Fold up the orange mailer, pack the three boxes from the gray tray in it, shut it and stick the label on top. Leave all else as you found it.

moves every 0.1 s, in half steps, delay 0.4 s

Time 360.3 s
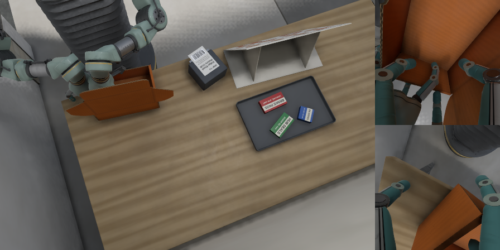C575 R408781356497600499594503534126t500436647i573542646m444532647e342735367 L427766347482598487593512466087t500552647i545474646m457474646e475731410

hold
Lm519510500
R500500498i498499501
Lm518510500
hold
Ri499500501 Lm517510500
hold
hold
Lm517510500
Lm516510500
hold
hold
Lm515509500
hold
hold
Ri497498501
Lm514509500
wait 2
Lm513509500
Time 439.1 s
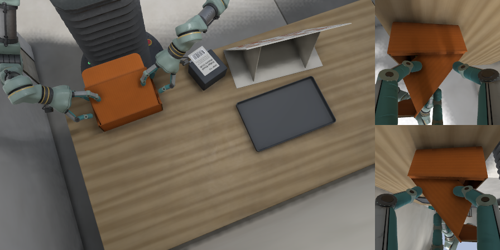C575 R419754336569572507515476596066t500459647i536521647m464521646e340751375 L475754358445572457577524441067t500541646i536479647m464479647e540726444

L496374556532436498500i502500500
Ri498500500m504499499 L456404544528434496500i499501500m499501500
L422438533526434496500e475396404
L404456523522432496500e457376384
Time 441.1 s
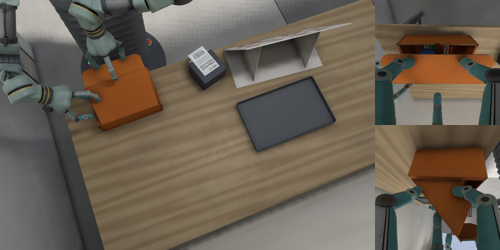C575 R419754336569572507515476596065t500459647i535520647m465520646e340750375 L439738366511595471563516576095t500555646i548472647m452472646e500666395

R481476380538534512500i499500500m501500500e527424422
R503500364540536514500i501500500m497500501e565428421 Li501501500
R531524364538534514500e601438427
R557536378532530512500
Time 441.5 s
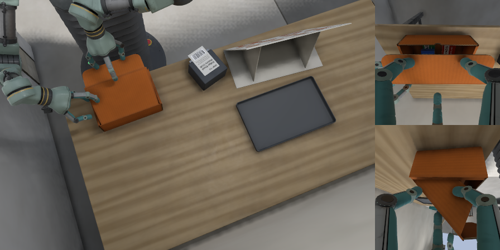C575 R417752328568573508523468592063t500459647i534520647m469520646e339747372 L439738366511595471563516576095t500555646i548472647m452472646e500666395

R587544413522520510500m498500500
R610548451
R626550491
R632548523
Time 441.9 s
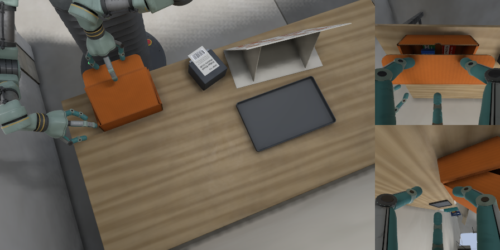C575 R420755309565575512540453579064t500459647i535520647m466520647e351736360 L439738365511595471563516576095t500555646i548473646m452472646e500667395

R626550551
R611550565
R578536555
R542518532 Li500500501
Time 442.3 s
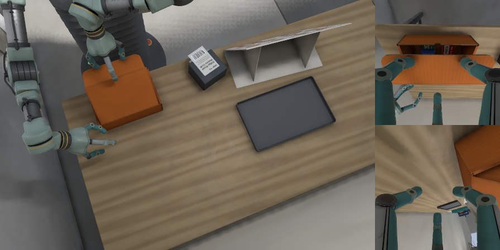C575 R438763303563576514544450574065t500459647i535520647m465520647e370732357 L439738365511595471563516576095t500555646i548473646m452472646e500666395

hold
hold
Li499499500
hold
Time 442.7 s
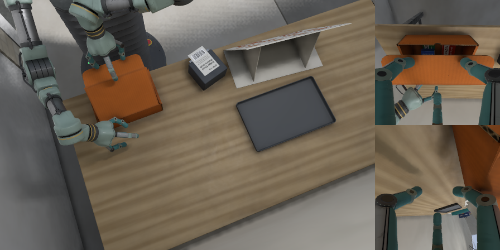C575 R453770311563577513544451575065t500459647i535520647m465520647e377738362 L439738366511595471563516576095t500555646i548473647m452472646e500666395

L500508506498500500500
Ri502500500 L498526510494500498500e498530492
L496542514490500496500
L494552516488500496500i501500499
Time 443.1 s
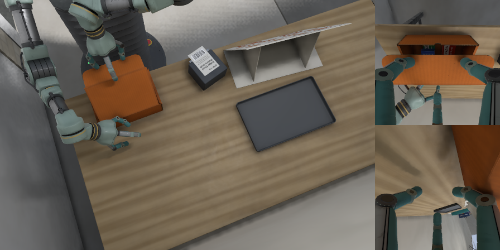C575 R453770311563577513544451575065t500459647i534520647m465520647e378738362 L439738365511595471563516576095t500555646i548472647m452472646e500666395

L494550512488500496500
Ri503501500 L498540506490500496500
L502532498492500496500i501500500
L504526494492500496500m502501500
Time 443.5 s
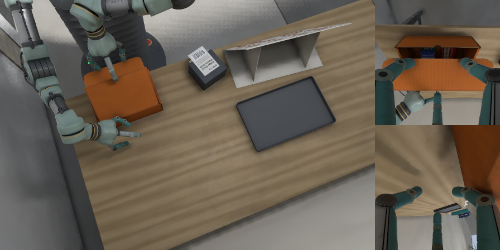C575 R453770312563577513544451575065t500459647i534520647m465520647e378738362 L439743367513594467563518575095t500555646i547472647m452472646e498670393

L506524490
Ri504501500 L506520486494500498500
L508516484m502501501
Ri504502500 L508514484i499498501m503501501
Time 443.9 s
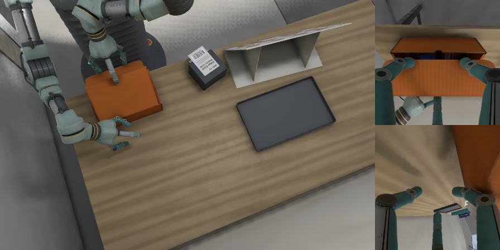C575 R453770312563577513544451575065t500459647i534520646m465520647e378738362 L439750367515591462564520574096t500555646i549473646m451472646e497675392

L510512482500498500500i498498501
L510510482
L508506482m503502500
L508504482t500498500i495500500m504503500
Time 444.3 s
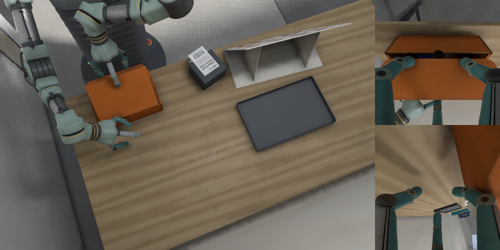C575 R453770312563577513544451575065t500459647i534520646m465520647e378738362 L440753364515590460564522573096t500555646i550473646m451471647e497678392

Ri504502501 L508510482506500502500t500494500i491503500m508505500
L506520484518500508500m507504500e524542508
Ri505502500 L506530490528500512500t500494500i490504500m507504500
L504536498536500514500i494502500m505503500
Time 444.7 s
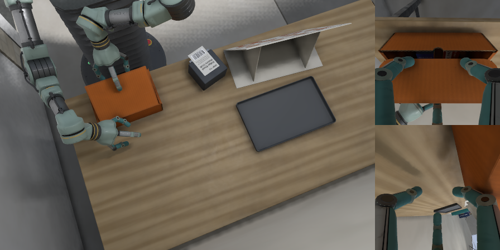C575 R453770311563577513544451575065t500459647i534520646m465520647e378738362 L441754361515591461564521574095t500555646i550473647m453472647e498680392

L502530502530500512500t500499500i497500500m503502500
L500520502520500508500i500498500m502501501
Lt500501500i501497500m501501501
L502506502t500501500m501500501
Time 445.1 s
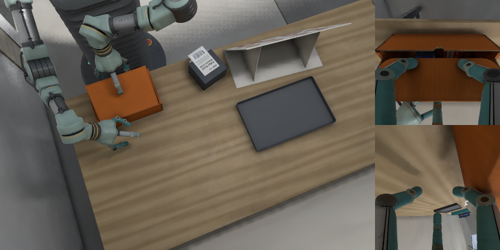C575 R453770312563577513544451575065t500459647i535520647m465520647e378738362 L441758359511595472563515576085t500551647i543477647m455474646e501685393

Li501497500m501500501
Lm501500501
Lm501500501
hold
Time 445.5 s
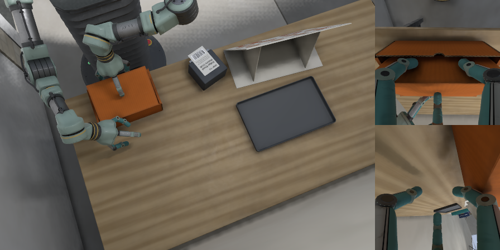C575 R453770312563577513544451575065t500459647i535520647m465520647e378738362 L441760360508597478563512577088t500553647i545476647m454474646e501687393

L502502502506500502500t500501500i500498500
L498500514516500504500
L494500526528500510500m501500501
Ri505502501 L490504534534500512500
L488510538534500514500i500499500m503502500
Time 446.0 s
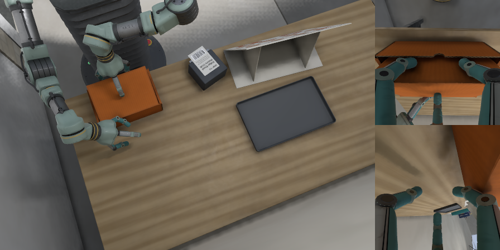C575 R453770312563577513544451575065t500459647i535520646m465520647e378738362 L441760360508597479563512577091t500553647i546475647m453473646e502688393

Ri501500500 L490514530524500510500t500501500i502499500m503503500
Ri499499500 L494516520m505503500
Ri498499500 L496516512m505503500
Ri498499500 L498516508m506503500
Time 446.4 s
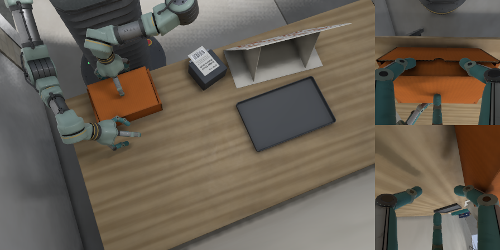C575 R453770312563577513544451575068t500459647i539522647m465520647e378738362 L440761364503600493562504578095t500554647i546474647m448470647e502688394

Lm506504501
Ri498499499 Lm505503501
hold
Ri499500500 L500502506
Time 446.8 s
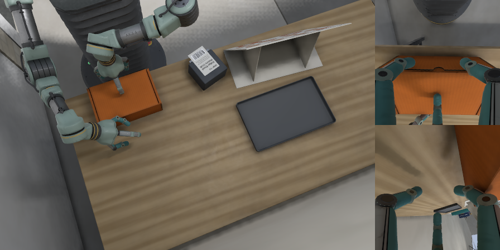C575 R453770312563577513544451575067t500459647i537521647m465520647e377739362 L439763366500600498562501579096t500555647i548473647m450471646e502691394

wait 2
R496470496482482492500 L512456502486488506500t500493500i493504500m509505500
R492444490466464486500 L530414496468478514500t500489500i490505500m511506500e566454533
R484422484452450480500 L570402487454468518500t500489500i490505500m510506500e605460559
R480418486446444480500 L606424483448466520500t500489500i490506500m510506500
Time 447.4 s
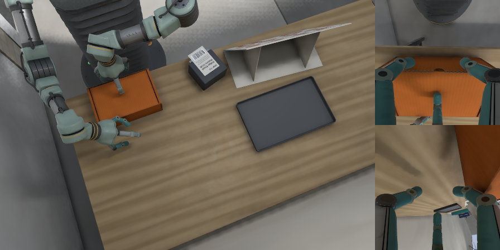C575 R453770312563577513544451575066t500459647i536520647m465520647e377739362 L439764366500600498562501579095t500555647i548473647m452472646e502691394

R472422492446442478500 L636452477448466520500t500488500i489506500m510506500
R462430498444440478500 L648466475448466520500t500488500i489506500m510506500
R446440506446440478500 L654472475450466518500t500488500i489506500m511506500
R434450513446442478500e460506502 L654476483448464518500t500488500i489506500m510506500
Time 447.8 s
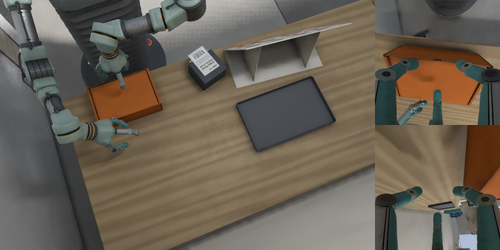C575 R452762309567574512525463589066t500459647i536520647m465520647e375736360 L445753364495598481552519584072t500544647i539478647m462478647e516685402

R424456521446442478500 L652482503448464518500t500492497i489506496m510506496
R426462523448444478500 L652490527446464518500t500497500i497502500m502501500
R444472518462460484500 L648496553446464518500t500494498i492505497m507504497
L641502573446466518500t500485494i482511491m518510491
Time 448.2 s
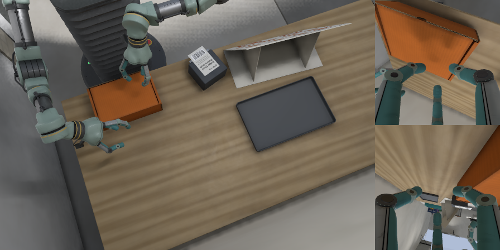C575 R446751309571569513490492599066t500459647i535520647m465520647e369735359 L469747359492588452531548582043t500529647i526485647m475485647e538692423

L637504583448466516500t500498500i497502499m503502500
R496496504498496500500 L633506587448466516500t500505503i506496503m494497504
R498498502 L627506585450466516500
L617506583452470514500
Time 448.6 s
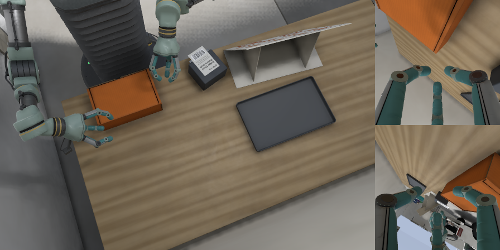C575 R435746312575564516464520591066t500459647i535520647m465520647e362737360 L494746362496569428509572568024t500521645i517490645m482490645e551703454

L587504563464478510500
L548502538
L518498516
hold
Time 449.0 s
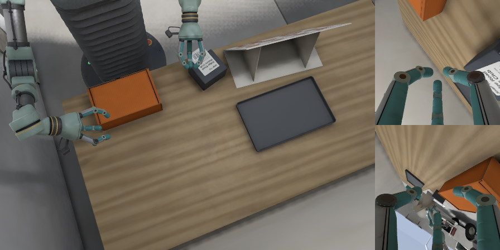C575 R434745312575564517462522590066t500459647i535520647m465520647e362737360 L516746375507546411490589545026t500522647i518489646m482490646e553705486

hold
hold
hold
hold
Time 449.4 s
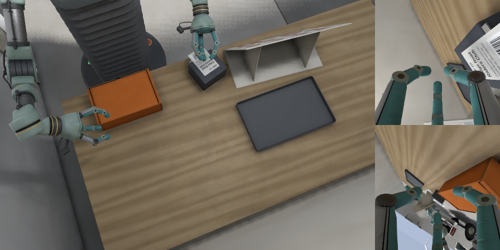C575 R434745312575564517462521590066t500459647i535520647m465520647e362737360 L525747382512535407484593533029t500522647i519489646m480489647e552703493

R496496502
L496496502
hold
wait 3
R496498502 B494500500
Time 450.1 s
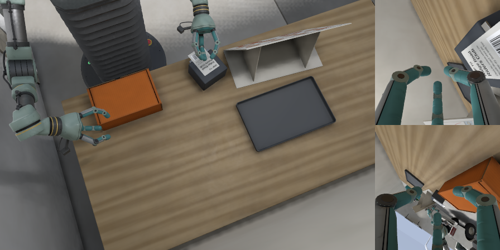C575 R434745312575564517462521590066t500459647i535520647m465520647e362737360 L525747382512535407484593533029t500522647i519489646m480489647e552703494

B481500498
B465500496
B454500495
B448500494
B451500494
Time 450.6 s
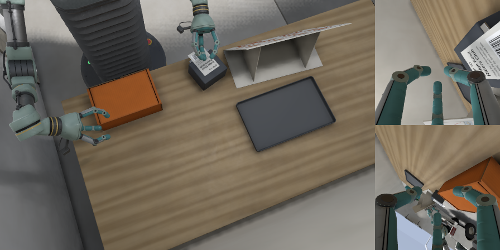C575 R433746314575564517462521590066t500459647i535520647m465520647e360737363 L524747383512535407484593533029t500522647i519489646m480489647e551703497

L500502494500500500500 B460500495
B476500498
hold
hold
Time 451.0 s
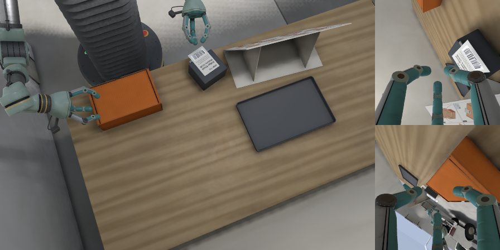C575 R421744335575564515463522590066t500459647i535520647m465520647e350737383 L513746404510534407485593533029t500522647i519489646m480489647e544703513

L502502492
hold
hold
hold
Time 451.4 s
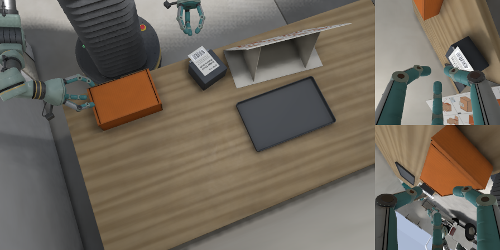C575 R420745339575564515464521591066t500459647i535520647m465520647e349737389 L512747407510535407485593533029t500522647i519489646m480489647e542704518

hold
hold
hold
hold
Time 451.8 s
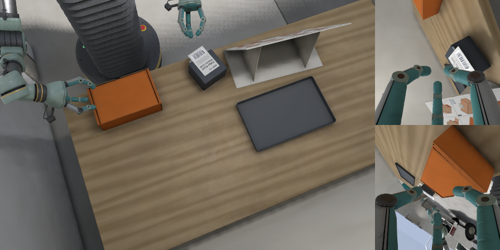C575 R419745340575564515464522591066t500459647i535520647m465520647e348737389 L512746407510534407485593533029t500522647i519489646m480489647e542703518

hold
hold
hold
L498532502492500494500
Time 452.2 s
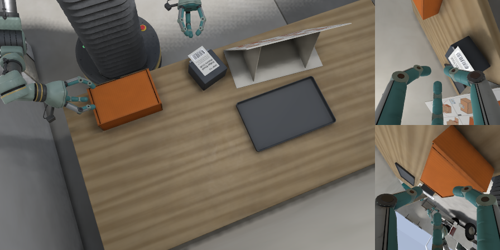C575 R420745339575564515464521591066t500459647i535520647m465520647e348737389 L512747407510535407485593533029t500522647i519489646m480489647e542703518

L496568504484502488500
L494598508478502482500
L494604506476504482500
L508586486480504484500
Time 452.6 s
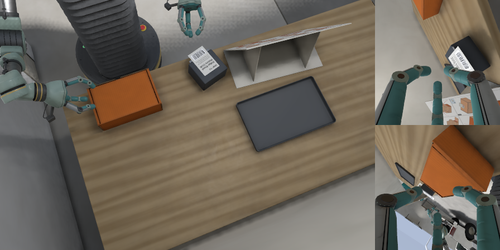C575 R419745339575564515464521591066t500459647i535520647m465520647e348737389 L512747407510534406486594532029t500522647i519489646m480489647e542704518

L522562464484502488500e482560468
L528534458
L524514464
L518502472
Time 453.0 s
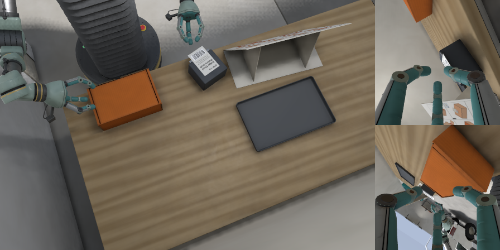C575 R420745339575564515464521591066t500459647i535520647m465520647e348737389 L513764406511520403496598520029t500522647i519489646m480489647e538717516

L514498478
L510496486
hold
hold
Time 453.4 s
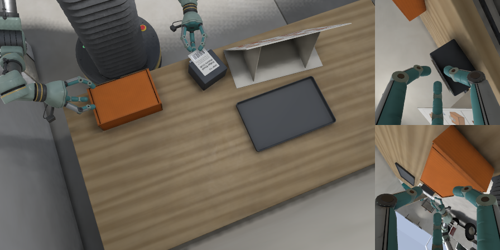C575 R420745339575564515464521591066t500459647i535520647m465520647e348737389 L516768400512517402498599517029t500522647i519489646m480489647e537721512

hold
hold
Lt500494500i497502501m505503500
hold
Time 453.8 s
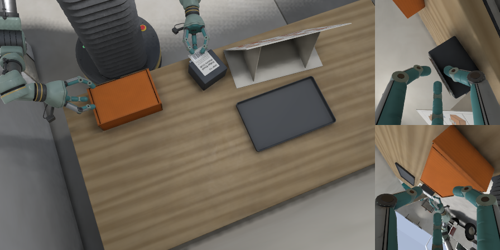C575 R419745339575564515464521591066t500459647i535520647m465520647e348737389 L518768398512517402498599517029t500522647i519489646m480489647e537722511

Lt500494500i496503500m505503500
Lt500494500i495503500m505503500
Lt500495500i495503500m505503500
Lt500494500i495503500m505503500
Lt500494500i495503500m506503500
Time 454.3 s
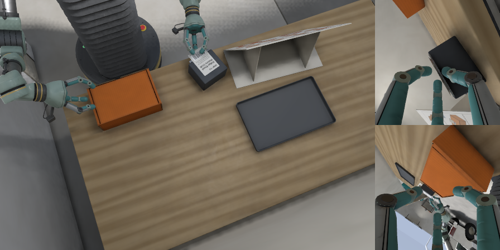C575 R419745339575564515464521591066t500459647i535520647m465520647e348737389 L518768398512517402498599517018t500516647i516491647m485492647e537722511

Lt500494500i495503500m506503500
Lt500494499i495503499m506503499
Lt500497499i494504499m501501499
Lt500495498i495504497m505504497
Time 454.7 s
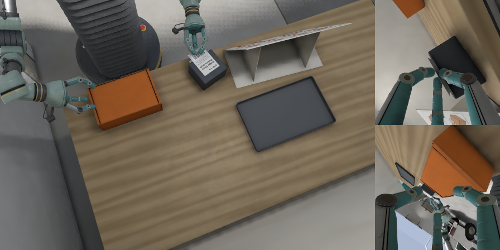C575 R419745339575564515464521591066t500459647i535520647m465520647e348737389 L518768398512517402498599517006t500510647i511494647m490495647e537722511

Lt500491495i491507494m510507494
Lt500487493i488510491m515510490
Lt500487492i488510491m514510490
Lt500487493
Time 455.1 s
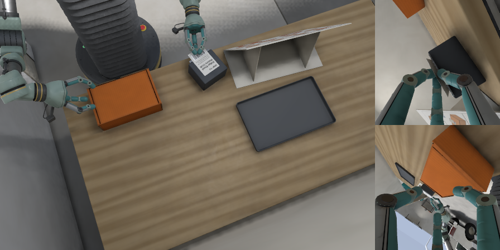C575 R419745339575564515464521591066t500459647i535520647m465520647e348737389 L518768399512517402498599517002t500508648i507494648m493494648e537722511

Lm513510491
hold
hold
L498494502504500502500
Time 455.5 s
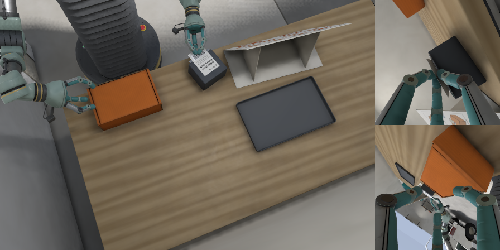C575 R420745339575564515464521591066t500459647i535520647m465520647e348737389 L518768398512517402498599517000t500507647i506495646m495496646e537722511

L498486502510500506500
L498478500516500510500
L498472500518502514500
L498462502516502512500i487509491m512510492
L496444506512502510500
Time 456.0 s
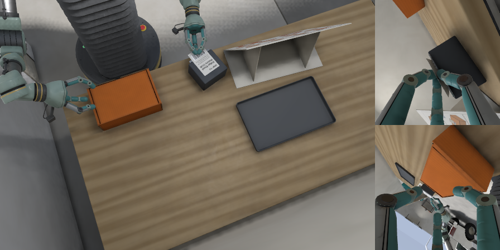C575 R419745339575564515464521591066t500459647i535520647m465520647e348737389 L518767398512518402498598518000t500507647i506495646m495496647e537721511

L494428508510500508500
L494418506508500506500
L494416506508500504500
L494414506506500504500
